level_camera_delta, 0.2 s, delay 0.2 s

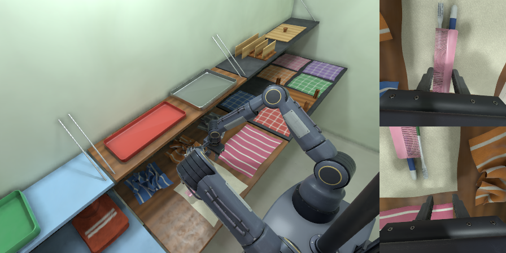R 38 946 748, -6 100 6, -72 -9 69, 40. L -46 951 589, 0 100 0, 72 0 -69, 39. Base. Camera 1013, -7 69 73, 100 10 0

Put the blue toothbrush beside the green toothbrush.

R500500500500500500500 L531515532501500500496 B500500500
